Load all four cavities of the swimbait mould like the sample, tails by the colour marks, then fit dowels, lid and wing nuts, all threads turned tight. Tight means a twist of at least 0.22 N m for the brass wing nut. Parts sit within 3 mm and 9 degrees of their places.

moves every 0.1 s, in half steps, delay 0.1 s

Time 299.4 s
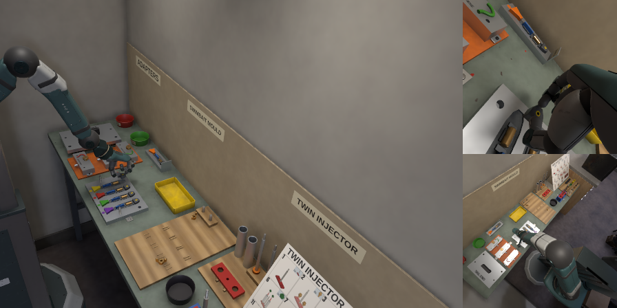C535 R412756558509599489583498556009t518530606i518563608m506544563e348625528

R498528502
R498516500
hold
hold
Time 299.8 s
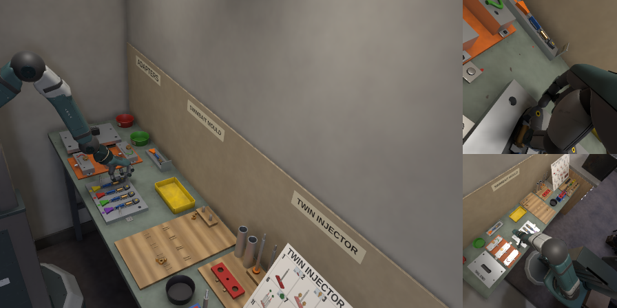C535 R412761558509599490583498555009t518530606i518563608m506544563e351629530

hold
R502498500
hold
R502502500
R500504500
R500506500
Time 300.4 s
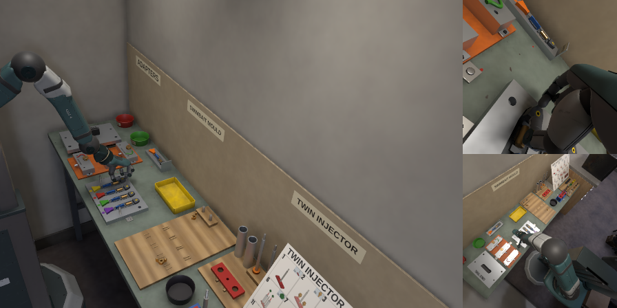C535 R412762558509599490583499555009t518530606i518563608m506544563e352629530

R500506500
hold
hold
hold
Rt500502499i500496498
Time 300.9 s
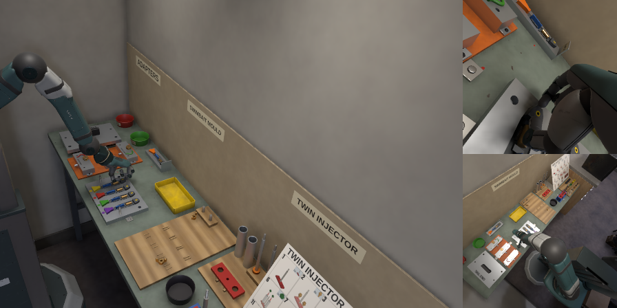C535 R412763558509599490583498555009t518530606i518563608m506544563e352630530

Rt500499500i500499500
Rt500498500i500502500
Rt500496500i500504500
Rt500497500i500505500m500500502
